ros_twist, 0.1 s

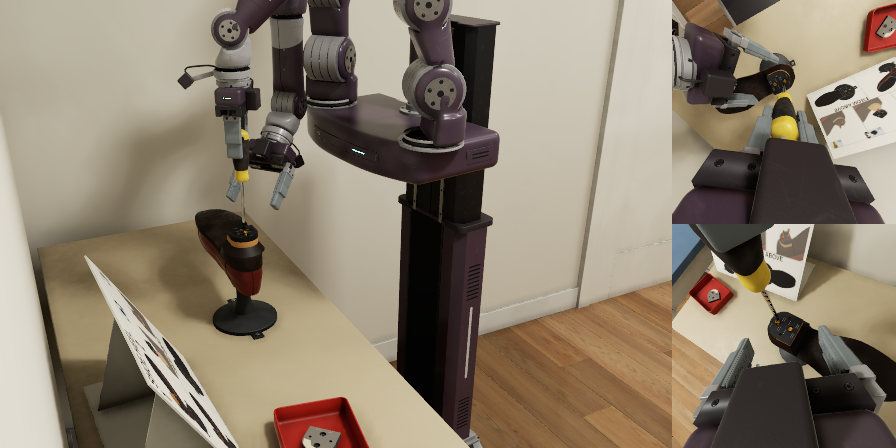R 359 -5 275, 59 37 -72, 52 -85 0, 94. L 402 30 397, 0 1 -100, 64 77 1, 33. Base. Camera 919 1213 795, -48 -78 -40, -85 53 -1

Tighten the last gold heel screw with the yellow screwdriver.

right_twist: {linear: {x: 0.000, y: 0.000, z: 0.000}, angular: {x: 0.00, y: 0.00, z: 0.00}}
right_gripper: {position: 0.094}
left_twist: {linear: {x: 0.003, y: 0.003, z: -0.003}, angular: {x: 0.00, y: 0.00, z: 0.00}}
left_gripper: {position: 0.000}
cmd_vel: {linear: {x: 0.000, y: 0.000}, angular: {z: 0.00}}
